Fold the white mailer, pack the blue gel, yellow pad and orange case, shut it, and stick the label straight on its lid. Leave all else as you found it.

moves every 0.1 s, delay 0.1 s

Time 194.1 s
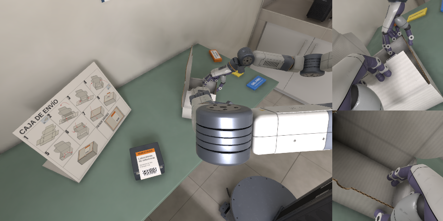C549 R564677445491598483403495524059t519529623i524606624m508601627r491539563l479539559e673639443 L541661398504597524484525404067t515495624i524412625m506412625r490460566l479461559e526574299

hold
Le500507495
Re499503497 L497503503i500499500e501513491
Re498503497 Le502518488
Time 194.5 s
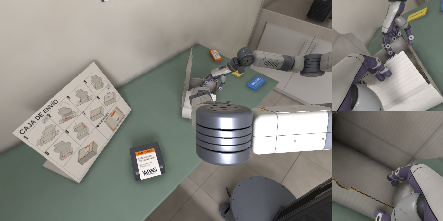C549 R564677445491598483403495523059t519529623i524606624m508601627r491539563l479539559e673639443 L541661399504597524484525404067t515495624i524412625m506412625r490460566l479461559e526574299

Re498503497 Li500498500e502519488
Le503522487
Le504523487
Le504522489
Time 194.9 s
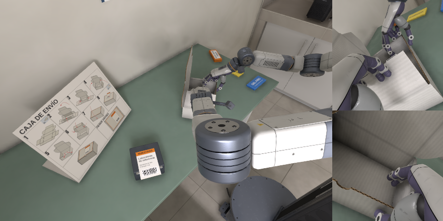C549 R564677445491598483403495523059t519529623i524606624m508601627r491539563l479539559e673639444 L541661399504597524484524404068t515495624i524412625m506412625r490460566l479461559e527581294

Le505522488
Le505522490
Le506522490
Li500499501e506521492
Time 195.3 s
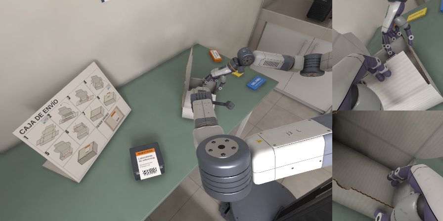C549 R564677445491598483403495523059t519529623i524606624m508601627r491539563l479539559e673639443 L541661399504597524484524404068t515495624i524412625m506412625r490460566l479461559e529590289

Le506520494
Le507521494
Le508523494
Li500499499e509524494
